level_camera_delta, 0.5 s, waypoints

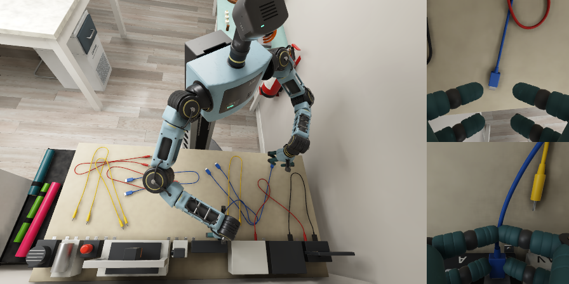R 151 957 44, 0 100 0, 100 0 0, 0, tips 19 -5 107, 19 6 108, -19 13 107, -19 -14 107. L 453 903 370, 0 100 0, -99 0 13, 26, tips 19 21 109, 19 -21 109, -19 -21 109, -19 21 109. Base. Camera 984, 11 88 46, 99 -13 0

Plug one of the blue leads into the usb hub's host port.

R500500489500500500500t500509493i500485486m500486488r500516488 L500500499500500500499t500500500i500500500m500500500r500500500
